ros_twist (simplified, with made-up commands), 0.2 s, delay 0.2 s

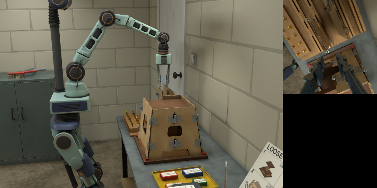R 564 -4 322, 0 -1 -100, 99 -17 1, 31. Base. Camera 118 -1864 742, 16 96 -25, 99 -17 -2

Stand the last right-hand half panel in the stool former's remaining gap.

twist: {linear: {x: -0.008, y: 0.051, z: -0.037}, angular: {x: 0.00, y: 0.01, z: 0.20}}
gripper: {position: 0.031}
cmd_vel: {linear: {x: 0.000, y: 0.000}, angular: {z: 0.00}}
